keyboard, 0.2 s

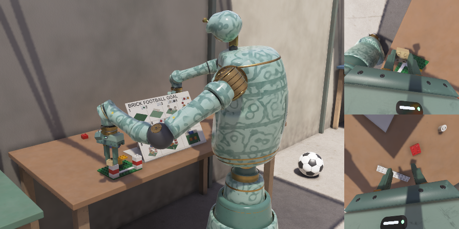R 23 583 2076, 0 100 0, -100 0 -1, 50. L -255 583 1347, 0 100 -1, -84 1 55, 30. Base. Camera 692, 0 28 96, 100 1 0

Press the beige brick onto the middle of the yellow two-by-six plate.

L> r2 w40 e3 x10
